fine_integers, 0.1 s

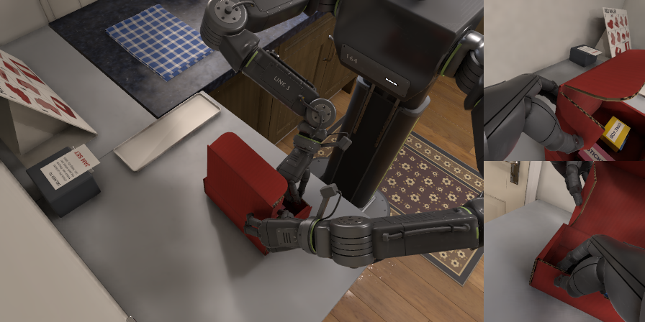R 462 64 52, 16 36 -92, 99 -9 14, 0, tips 12 34 103, 20 43 106, 5 43 105, -9 36 47, -18 35 43. L 587 68 138, -35 -62 -70, -87 49 0, 47, tips 11 -7 104, 20 -66 105, 6 -67 105, -9 -34 56, -18 -33 50. Base. Camera 886 275 841, -42 -39 -82, -70 71 2
46212,6413,5216,-21349,-20110,-5564,0,1250,3437,10344,2049,4322,10566,501,4310,10456,-865,3598,4692,-1836,3489,4280,58654,6813,13770,12213,-20802,5077,4708,1073,-674,10424,1964,-6631,10493,550,-6653,10523,-884,-3354,5585,-1818,-3266,4994,0,0,0

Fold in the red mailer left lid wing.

46241,6449,4904,-21340,-20128,-5512,5,1849,7240,7702,1298,2131,9265,318,2395,9130,-894,3540,4666,-1802,3488,4272,58829,5804,13785,12242,-20792,5110,3961,1268,-1295,10425,1964,-6405,10493,551,-6512,10423,-884,-3354,5435,-1718,-3266,4894,1,-5,-1
